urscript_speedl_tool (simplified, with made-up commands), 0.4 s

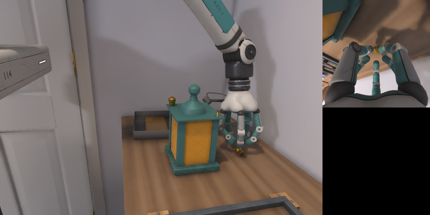R 236 297 544, 7 98 -18, 100 -6 6, 33, tips 0 -24 146, 23 -7 146, 14 19 146, -15 20 146, -24 -8 146. Base. Camera 342, 0 34 94, 100 -1 0

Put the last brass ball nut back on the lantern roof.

speedl(in_tool([0.001, -0.001, 0.056, -0.01, -0.03, 0.00]), a=5)
rq_move(200)
set_thumb([0.000, -0.008, 0.005])
set_index([0.013, -0.004, 0.006])
set_middle([0.006, 0.009, 0.005])
set_ring([-0.003, 0.007, 0.006])
set_little([-0.007, -0.003, 0.005])
set_base([0.000, 0.000, 0.000])
